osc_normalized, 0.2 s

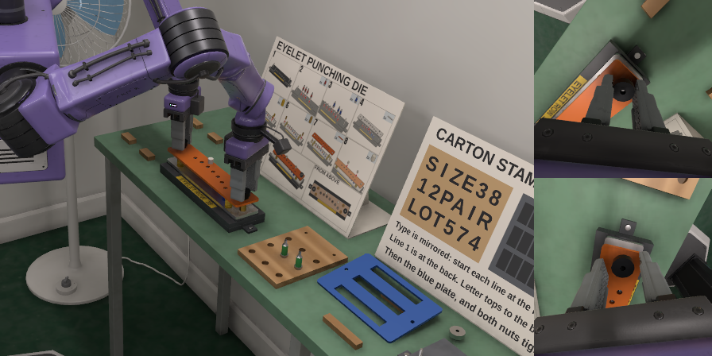R 483 -82 83, 0 0 -100, -71 -70 0, 42. L 399 156 79, 0 0 -100, 58 81 0, 27. Base. Camera 80 -1436 902, 28 83 -49, 96 -27 8

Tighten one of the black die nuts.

[0.004, 0.002, -0.001, 0.000, 0.000, 0.000, 0.65, 0.000, 0.000, 0.000, 0.003, 0.000, -0.617, 0.64, 0.000, 0.000, 0.000]
